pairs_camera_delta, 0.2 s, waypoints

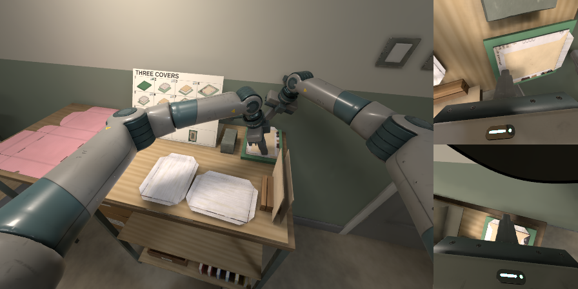R 233 -117 851, -26 42 87, 94 32 12, 0. L 193 28 706, 38 62 68, 24 -78 58, 0. Base. Camera 535, 0 -75 -66

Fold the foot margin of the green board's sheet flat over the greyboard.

R: position x=+1 y=+10 z=+11 rotation rx=+0.6 ry=+0.2 rz=+0.0 | L: position x=+0 y=+3 z=+2 rotation rx=+0.1 ry=-0.1 rz=+0.1 | base forward=+0 left=+0 turn_left=+0.0
